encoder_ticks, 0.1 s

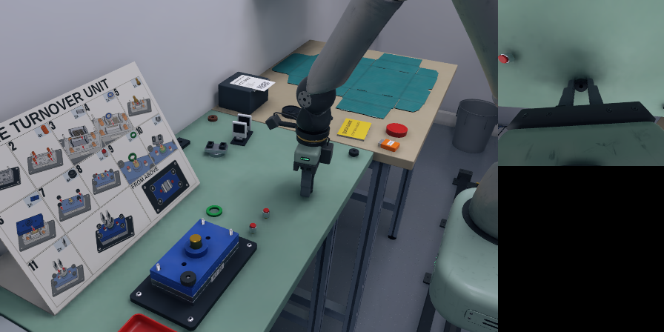R joints -18 28 -18 128 19 27 -25, 433 16 876, 0 0 -100, 17 -98 0, 24. Torso joints 536. Base. Camera 157 808 1467, 39 -74 -54, -88 -48 1
1841,2366,1840,3502,2265,2355,1762,24,536,0,0,2048

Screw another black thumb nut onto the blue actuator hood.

1832,2337,1845,3491,2227,2387,1730,0,536,0,0,2048
